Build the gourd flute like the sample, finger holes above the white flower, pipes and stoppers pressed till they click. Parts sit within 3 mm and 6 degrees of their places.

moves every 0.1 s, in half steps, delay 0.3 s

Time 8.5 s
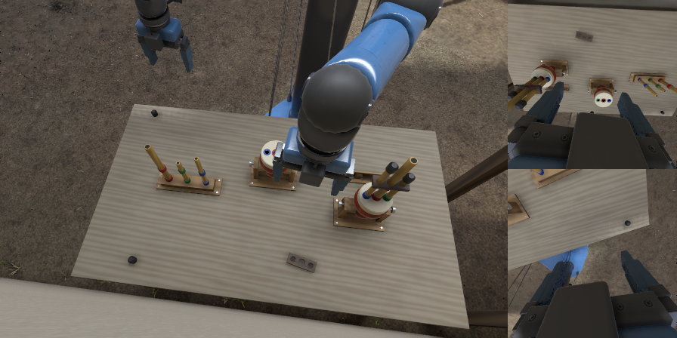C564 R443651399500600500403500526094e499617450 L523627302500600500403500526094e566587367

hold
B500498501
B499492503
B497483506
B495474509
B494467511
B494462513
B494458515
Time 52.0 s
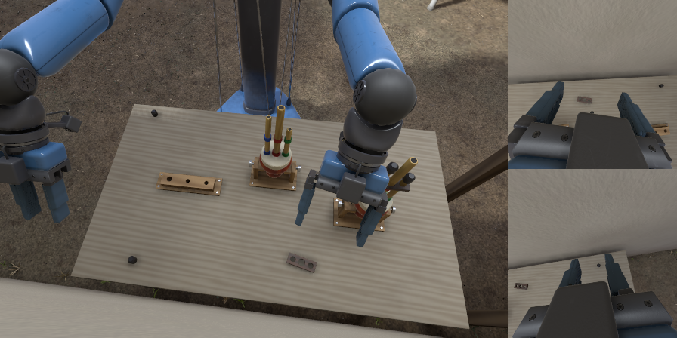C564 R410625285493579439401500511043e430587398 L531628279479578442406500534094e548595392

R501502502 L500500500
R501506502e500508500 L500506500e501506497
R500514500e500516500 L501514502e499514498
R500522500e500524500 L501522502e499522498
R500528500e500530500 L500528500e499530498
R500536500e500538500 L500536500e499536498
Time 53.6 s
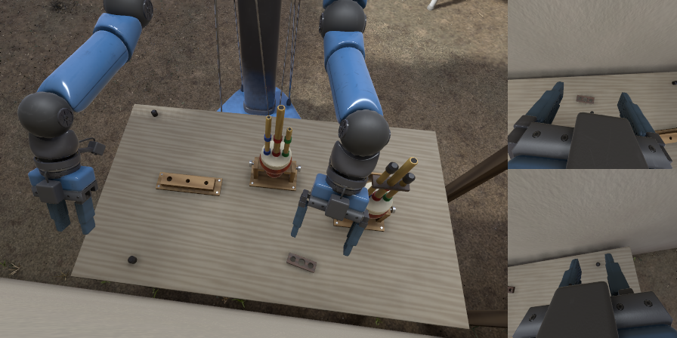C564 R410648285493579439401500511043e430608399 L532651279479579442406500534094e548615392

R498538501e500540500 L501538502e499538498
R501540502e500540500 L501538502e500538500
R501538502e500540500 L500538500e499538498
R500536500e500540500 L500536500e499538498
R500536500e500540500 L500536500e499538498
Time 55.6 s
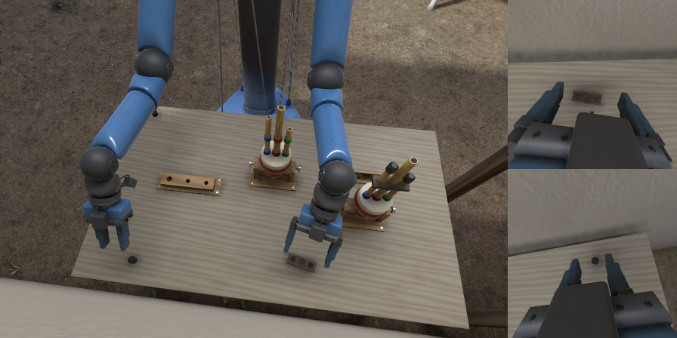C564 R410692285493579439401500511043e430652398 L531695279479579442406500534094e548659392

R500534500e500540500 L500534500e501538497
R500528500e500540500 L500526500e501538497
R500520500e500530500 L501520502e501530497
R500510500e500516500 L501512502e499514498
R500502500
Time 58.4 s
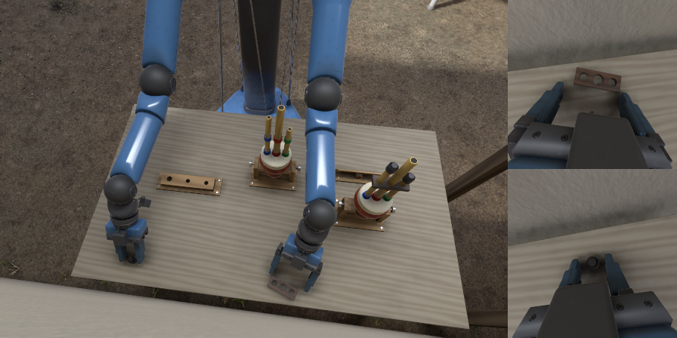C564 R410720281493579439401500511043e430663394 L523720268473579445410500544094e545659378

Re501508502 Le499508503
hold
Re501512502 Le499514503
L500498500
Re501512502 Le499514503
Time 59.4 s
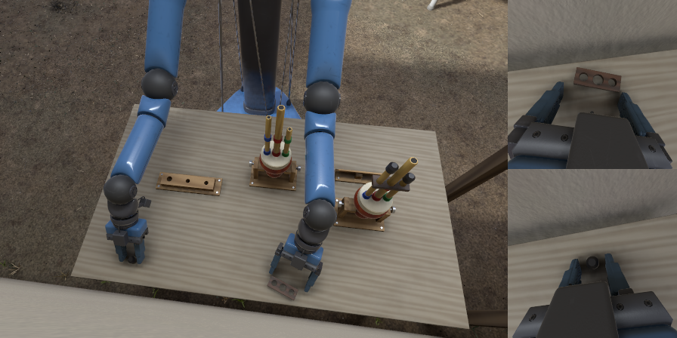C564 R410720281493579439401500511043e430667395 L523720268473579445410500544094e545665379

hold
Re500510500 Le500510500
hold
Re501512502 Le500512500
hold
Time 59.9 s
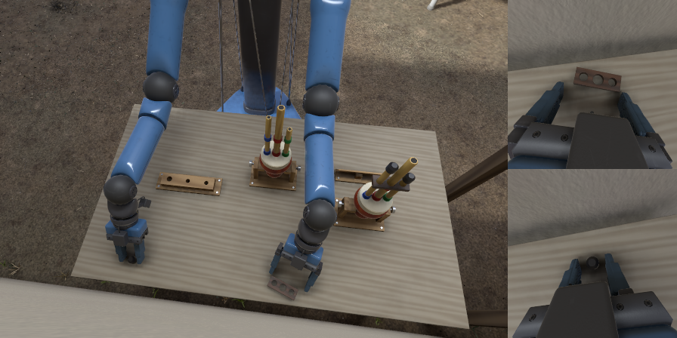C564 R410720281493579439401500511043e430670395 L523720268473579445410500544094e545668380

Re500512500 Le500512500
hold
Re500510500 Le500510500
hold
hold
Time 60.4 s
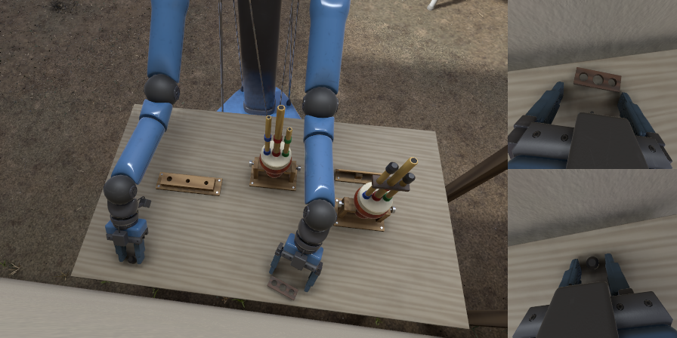C564 R410720281493579439401500511043e430673395 L523720268473579445410500544094e545671380

Re500508500 Le500508500
hold
hold
hold
hold
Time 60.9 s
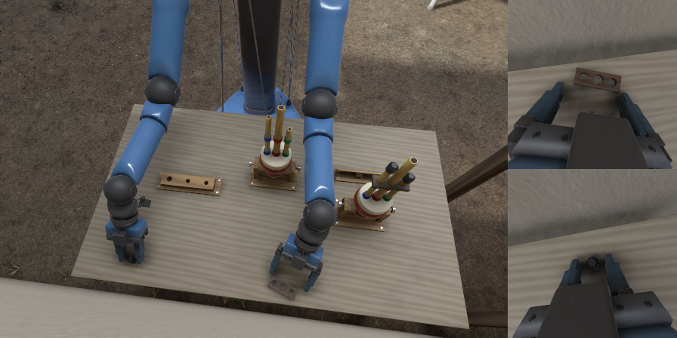C564 R410720281493579439401500511043e430675395 L523720268473579445410500544094e545673380

hold
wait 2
L492498498499502498500
L484496493497504499500
L482496486
L486500481
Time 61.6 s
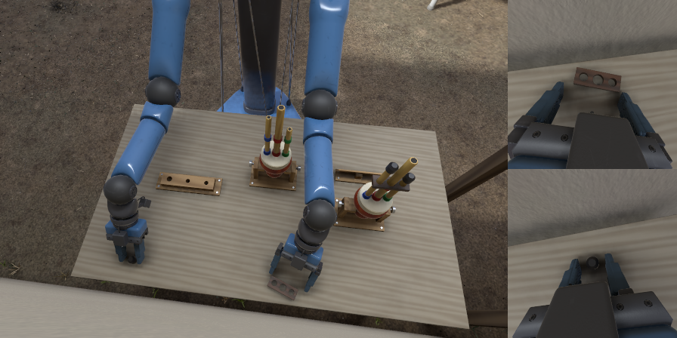C564 R410720281493579439401500511043e430675395 L522720268473579445410500544094e545673380

L488498477
L490500480
L494498490
hold
hold
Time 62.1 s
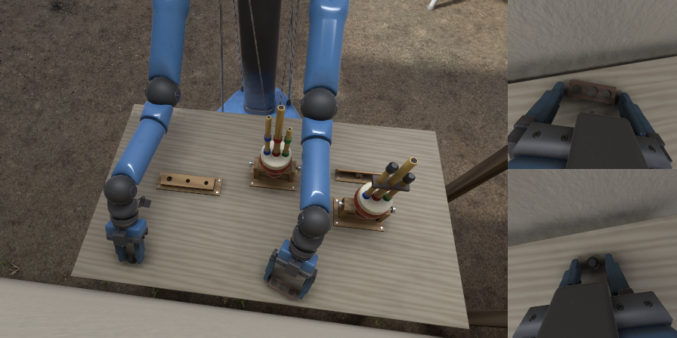C564 R410720281493579439401500511043e430675395 L518720263473579445411501545094e543666375

hold
R500500500500500500460 L500502500500500500460
R500500500500500500460 L500502500500500500460
R500498500500500500460 L500500500500500500460
R500498500500500500460
L501500502500500500460
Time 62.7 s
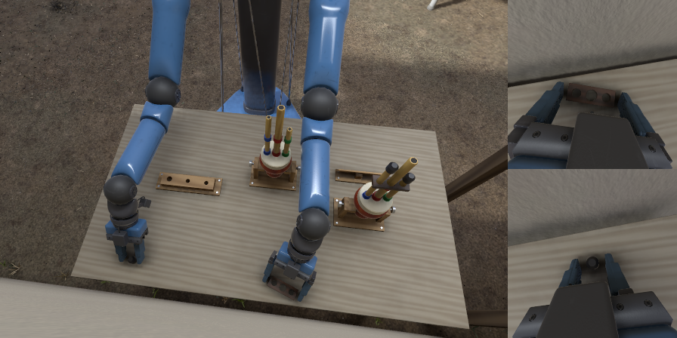C564 R410720281493579439401500511043e430675395 L518720262473579445411501545094e542663373

L501500502500500500490
L500500500500500500490
L500500500500500500490
hold
hold
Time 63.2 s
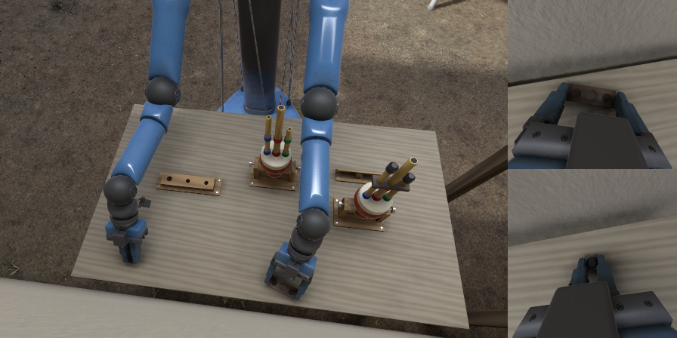C564 R410720281493579439401500511019e430675395 L518720262473579445411501545081e542663373

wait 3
R501498502 L500498500
R501492502 L500492500
R500484500e500492500 L500484500e500492500
R500476500e500478500 L501476502e500478500
R498468501e500468500 L501468502e500466500
R499464503e501464502 L501462502e500460500
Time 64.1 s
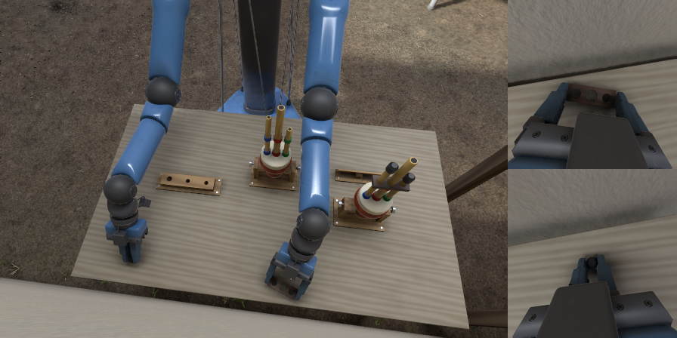C564 R410720281493579439401500511019e430675395 L518720262473579445411501545081e542663373

R501458502e501460502 L500456500e500460500
R500452500e500460500 L500450500e500460500
R500450500e500460500 L498452501e501462502
R500452500e500460500 L499454503e500462500
R500458500e500460500 L501458502e500460500
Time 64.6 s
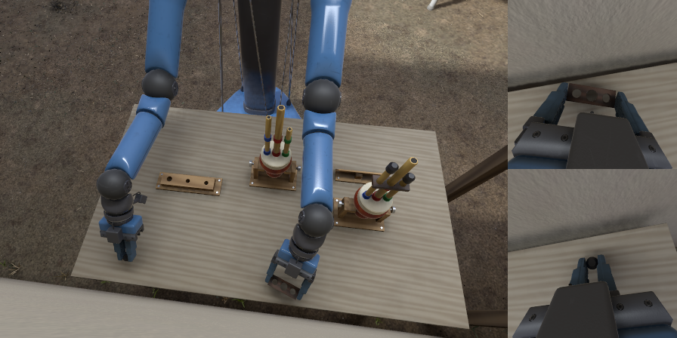C564 R410710281493579439401500511019e430667395 L518710262473579445411501545081e542655373

R500460500e500460500 L500460500e500458500
R500460500e500462500 L500458500e500458500
R500458500e500462500 L500458500e500460500
R500460500e501462502 L500460500e500460500
R500462500e501462502 L500462500e500460500
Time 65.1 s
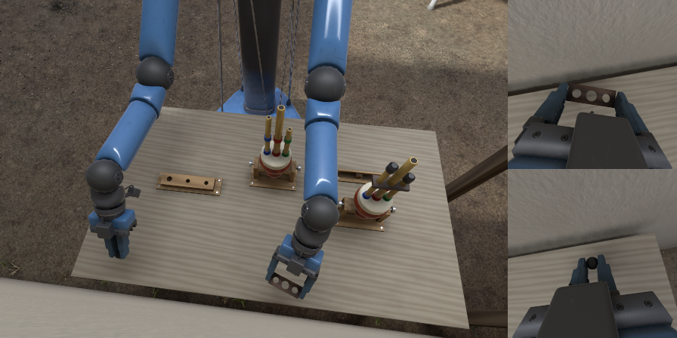C564 R410698281493579439401500511019e430655395 L518698262473579445411501545081e542644374

R501462502e501462502 L501462502e500460500
R501458502e501460502 L499458503e500460500
R500458500e500458500 L498458501e500458500
R500458500e500460500 L500458500e500458500
R498458501e500462500 L500458500e500460500
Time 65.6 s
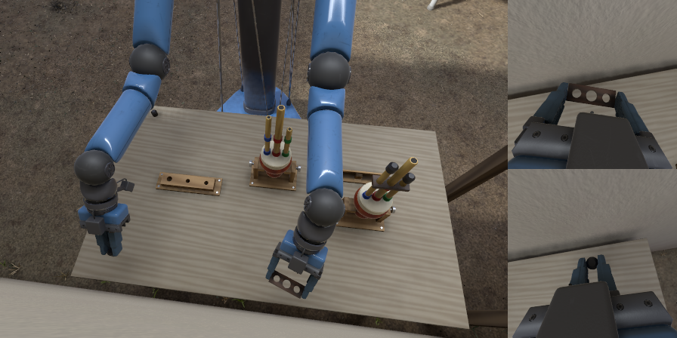C564 R410687281493579439401500511019e430644395 L518687262473579445411501545081e542633374

R498460501e501462502 L500460500e500460500
R500462500e501462502 L501462502e500460500
R501462502e501462502 L501462502e500460500
R501458502e501460502 L501458502e500460500
R500456500e500458500 L500456500e500458500
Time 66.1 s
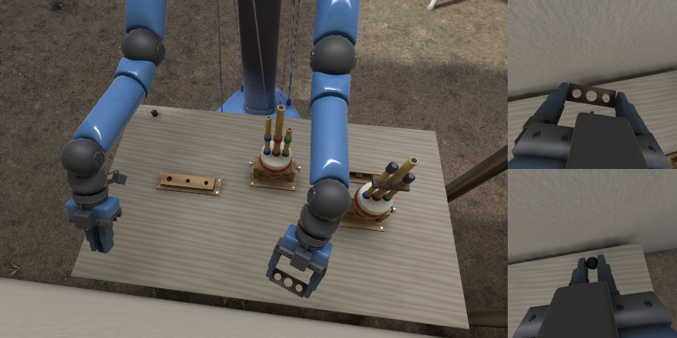C564 R410676281493579439401500511019e430633395 L518676262473579445411501545081e542622374

R500460500e500460500 L500460500e499458498
R500460500e500462500 L498460501e500460500
R500460500e500462500 L498458501e500462500
R500462500e500462500 L501462502e500460500
R501460502e501462502 L501460502e500460500
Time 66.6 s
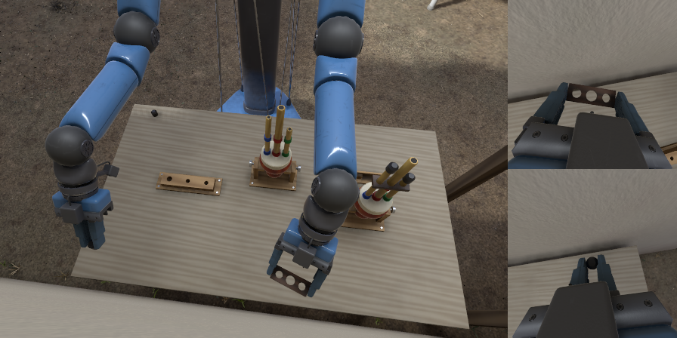C564 R410664281493579439401500511019e430622395 L518665262473579445411501545081e542610374

R501456502e501460502 L500458500e500458500
R500458500e500460500 L500458500e500458500
R500462500e500460500 L500460500e500460500
R498462501e500462500 L501462502e500460500
R500460500e501460502 L501460502e500460500
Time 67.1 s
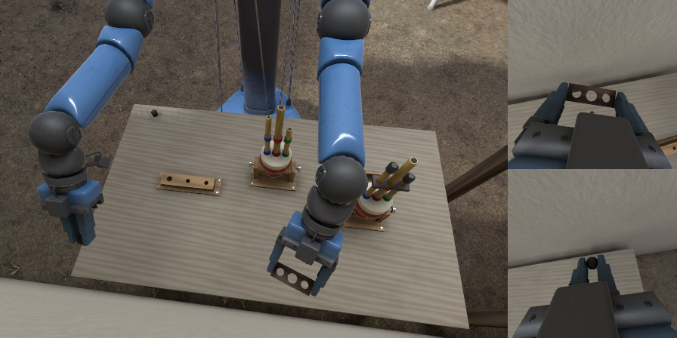C564 R410653281493579439401500511019e430611395 L518654262473579445411501545081e542599374

R500460500e500460500 L500460500e500458500
R501466502e501462502 L500466500e499458498
R500474500e501466502 L498474501e499460498
R500482500e500476500 L499482503e500474500
R500490500 L501490502e500490500
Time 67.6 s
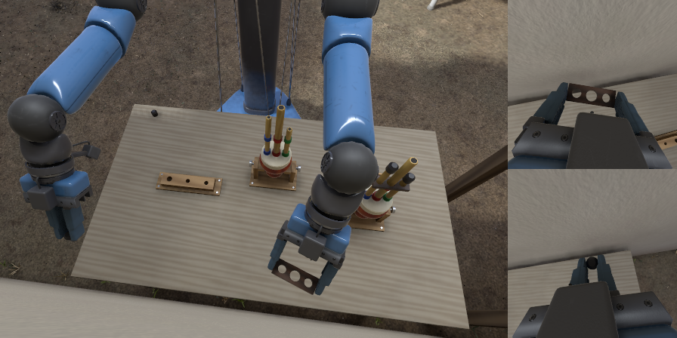C564 R410643281493579439401500511019e430600395 L518643262473579445411501545081e542588374

Le500500500
hold
R500496500
hold
hold
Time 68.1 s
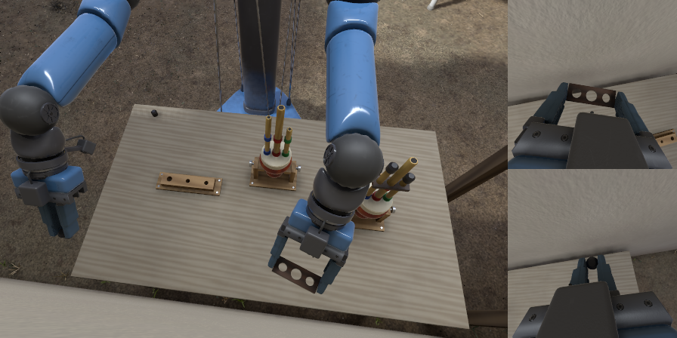C564 R410639281493579439401500511019e430594395 L518639262473579445411501545081e542582374

L498494523500498500500
L496490547500494500500
L496488569500492500500
L497484582500490500500
L496484592500488500500
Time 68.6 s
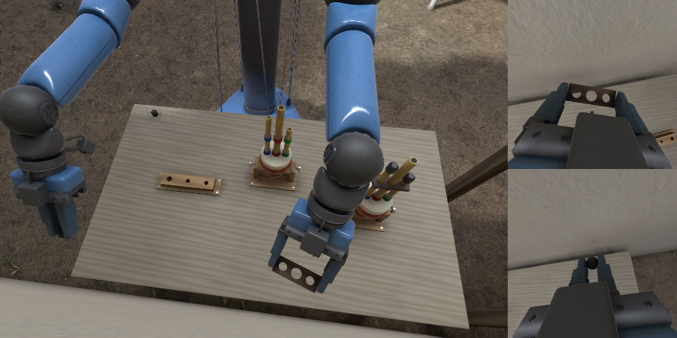C564 R410639280493579439401500511019e430594395 L518638264473579445411501545081e542586376

L496484599500488500500
L496482604500488500500
L494482605501488502500
L494482605501488502500
L494480605502488499500
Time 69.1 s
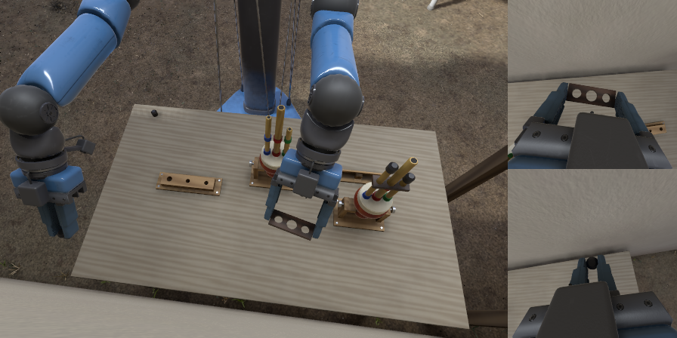C564 R410639281493579439401500511019e430594395 L517635287479579442407501536081e542609397

L495478606502488499500
L495478606500488500500
L494478605500486500500
L494478605502486499500
L495480602502488499500
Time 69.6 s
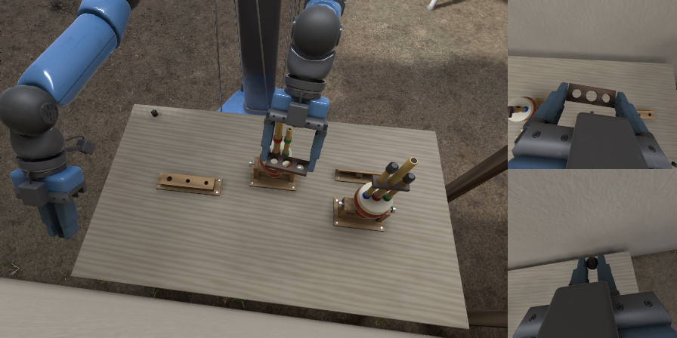C564 R410639281493579439401500511019e430594395 L515629315485579440403501525081e542621419

L496482596501488502500
L497498570501492502500
L498522534
L499526510
hold
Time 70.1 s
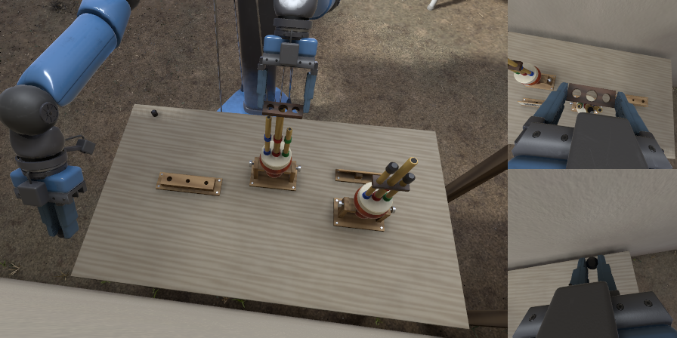C564 R410639281493579439401500511019e430594395 L514624343492579439401500513081e544626437

L500502500
hold
hold
hold
hold
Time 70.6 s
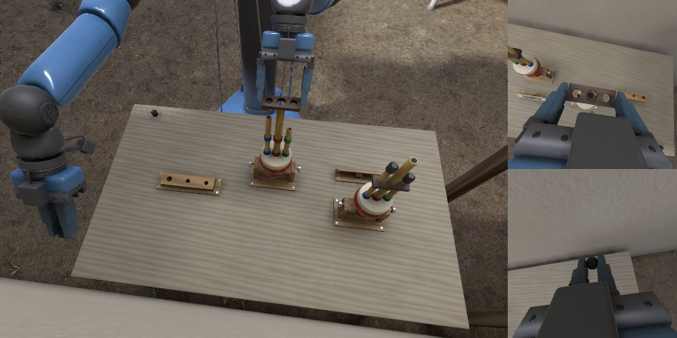C564 R410639281493579439401500511019e430594395 L514628348493579439401500512081e546627443

L501504497499498498500
L500508496497498499500
L501514497
L501520502
L501532502
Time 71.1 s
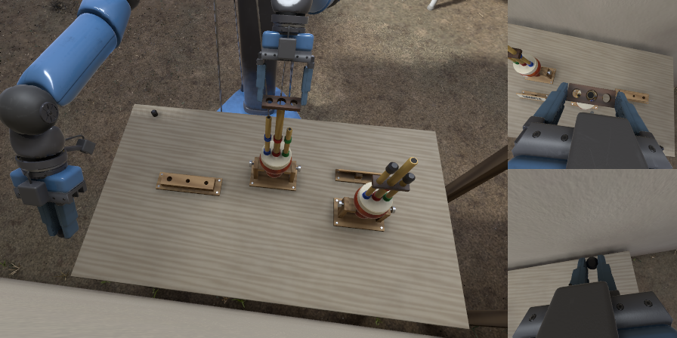C564 R410638281493579439401500511019e430594395 L514628348494579439401501511081e546627443

L500544500
L500550500
L500550500
L501550502
L501550502
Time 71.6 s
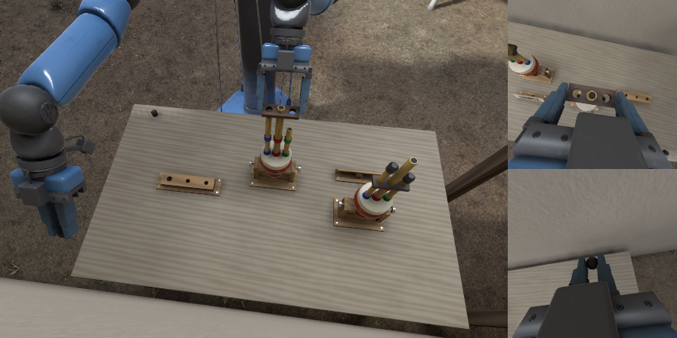C564 R410638281493579439401500511019e430594395 L514636347494578438401501511081e548627447

L500550500
L500550500
L500544500
L500536500
L500528500
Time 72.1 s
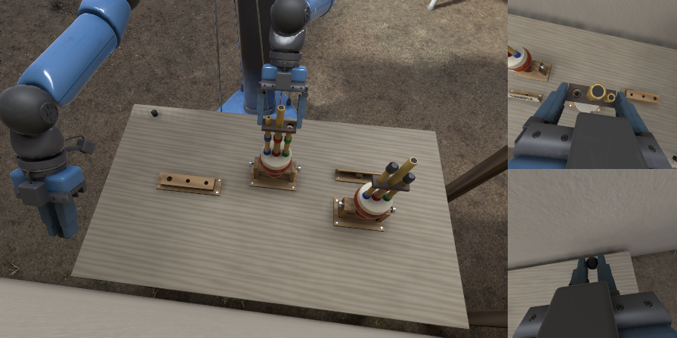C564 R410639281493579439401500511019e430594395 L514650347494578438401501511081e551628452

L500520500
L501510502
hold
hold
L500500500501500497513
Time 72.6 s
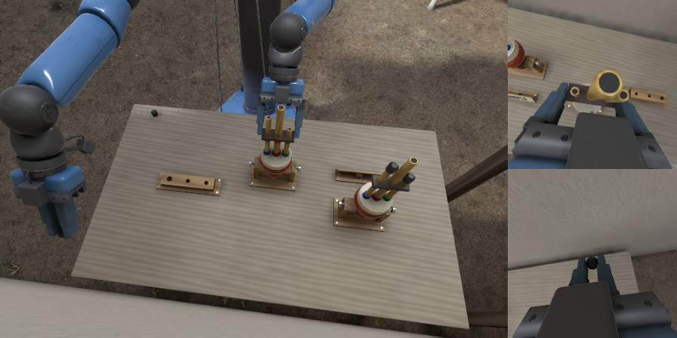C564 R410638281493579439401500511019e430594395 L514659347494578438401501511081e552628454

hold
L500500500500500500500
hold
hold
hold
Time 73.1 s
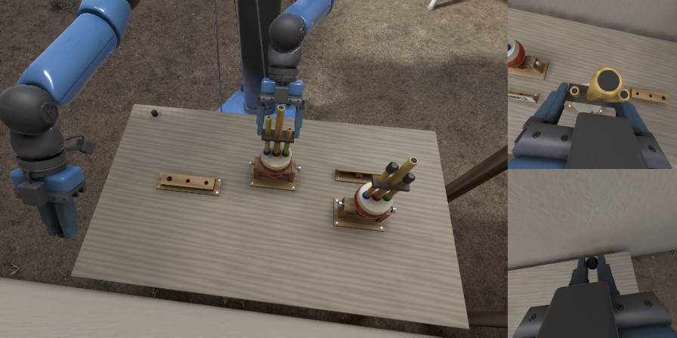C564 R410638281493579439401500511019e430594395 L514659347495578438401502511081e552628454

hold
hold
R521498515498492501500 L502488515
R543498532498482501500 L502480534500502500500
R566496546500474500500 L494496551500510500500
R582494557500468500500 L485520559500518500500
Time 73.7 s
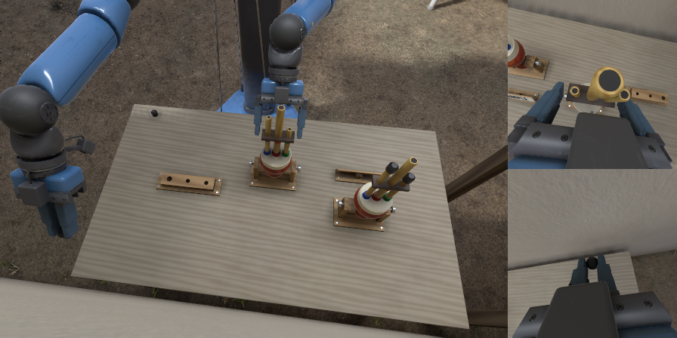C564 R411638281494579439401500511019e430594395 L514659348494578438401501511094e552628454

R591496564500464500500 L476544557500526500500
R592496565500464500500 L472558553500532500500
R593496562500464500500 L469564552500532500500
R593498562502464499500 L470564554501532502500
R594496564502462499500 L472558553501530502500
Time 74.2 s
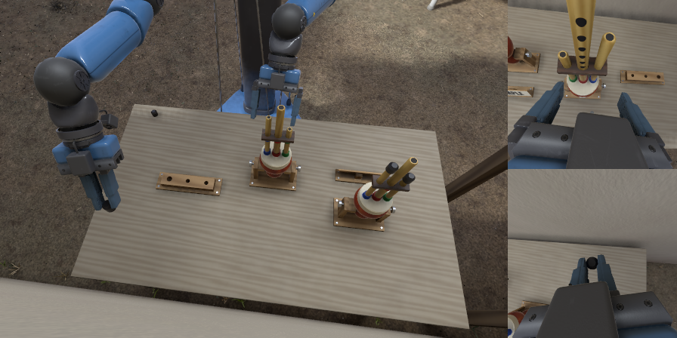C564 R431637296510579439401499483019e435607407 L510664362485578440404502527094e558626465

R593494567500462500500 L476550548500526500500
R593494567500464500500 L481536538500520500500
R592494568502464499500 L488524526500514500500
R590494566502462499500 L494512513
R590494566502462499500
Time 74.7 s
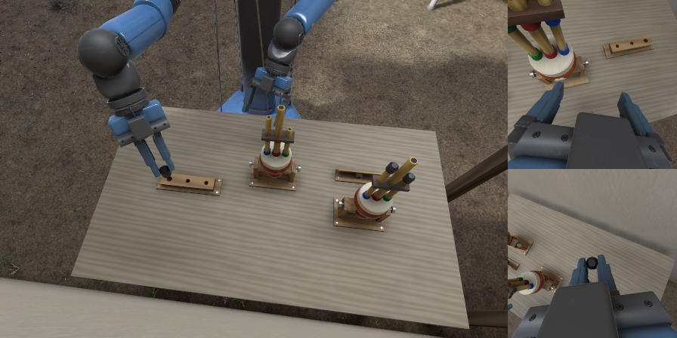C564 R457636314530579446413499451019e441616420 L502680375469578446414502552094e565624472

R592494568501464497500
R592492568499464498500
R590492569500462500500
R588492570500462500500
R584498563502466499500
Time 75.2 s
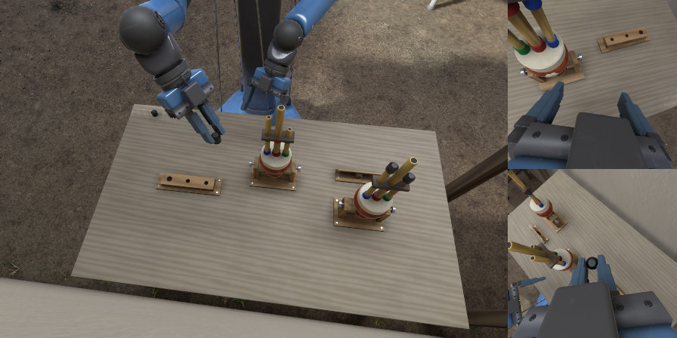C564 R482635333547579460435500424019e447620428 L501682378467578448417502555094e566624474

R577506551502472499500
R553520528500482500500
R529528505
R512520497
hold
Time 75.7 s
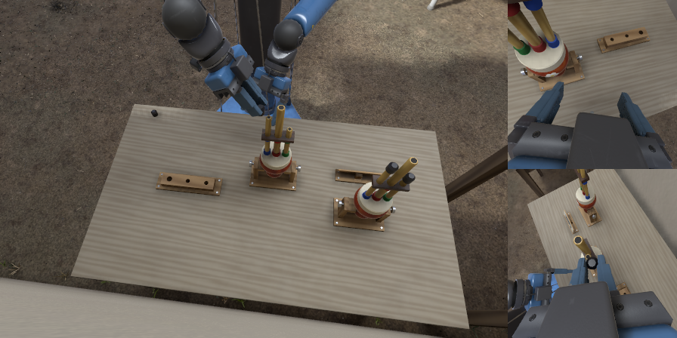C564 R504635349556579476461500408019e452622433 L501682378467578447417502555094e566624474

L498500501
hold
hold
hold
hold
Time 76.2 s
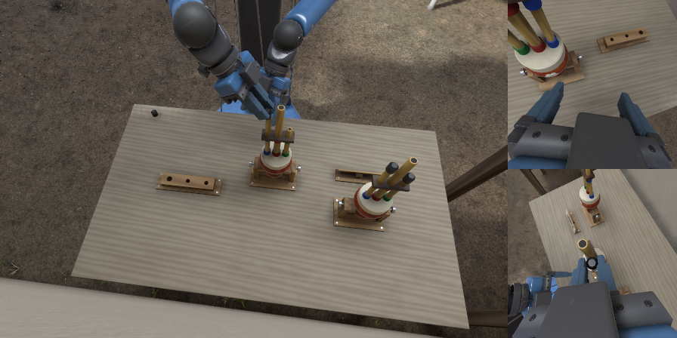C564 R506638349557579476462499407019e453622434 L501682378467578448417502555094e566624473

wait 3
R504500500
R508502497
R506506499
R503508501
R501508502
R498508501
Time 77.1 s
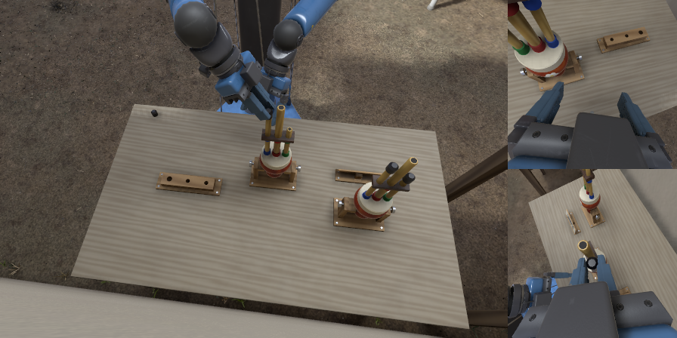C564 R507638349557579476462499407019e453622434 L501682378467578447417502555094e566624473

hold
R500502500
hold
hold
hold
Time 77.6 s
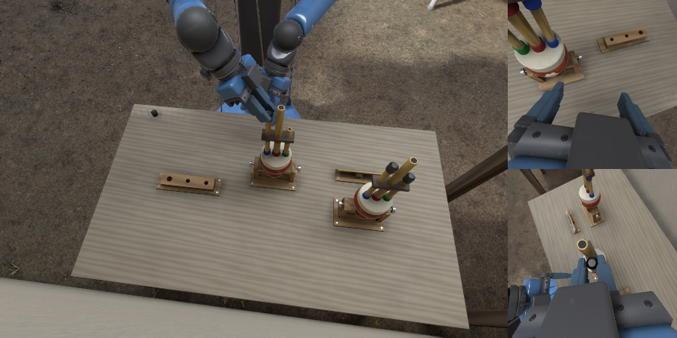C564 R507640349557579476462500407019e453622434 L501682378467578447417502555094e566624473

R500502500502500499500
R500504500
R500508500
R500510500
R500514500
R500518500
